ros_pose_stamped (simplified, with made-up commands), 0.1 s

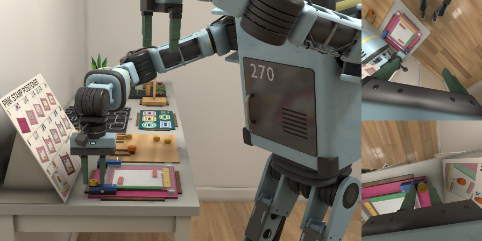R 539 -180 868, 0 0 -100, 88 -47 0, 31. L 430 -43 1228, 0 0 -100, 0 100 0, 110. Base. Camera 978 879 1325, -54 -81 -25, -84 55 4
right_pose: {position: {x: 0.5393, y: -0.1802, z: 0.8683}, orientation: {x: -0.858, y: -0.514, z: 0.001, w: 0.002}}
right_gripper: {position: 0.0307}
left_pose: {position: {x: 0.4304, y: -0.0433, z: 1.2281}, orientation: {x: -0.001, y: -1.000, z: 0.000, w: 0.000}}
left_gripper: {position: 0.1100}
base: {forward: 0.0000, left: 0.0000, turn_left: 0.000}

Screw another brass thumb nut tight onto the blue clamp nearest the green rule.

right_pose: {position: {x: 0.5358, y: -0.1821, z: 0.8783}, orientation: {x: -0.851, y: -0.526, z: 0.001, w: 0.002}}
left_pose: {position: {x: 0.4303, y: -0.0433, z: 1.2282}, orientation: {x: -0.001, y: -1.000, z: 0.000, w: 0.000}}
base: {forward: -0.0001, left: 0.0000, turn_left: 0.000}
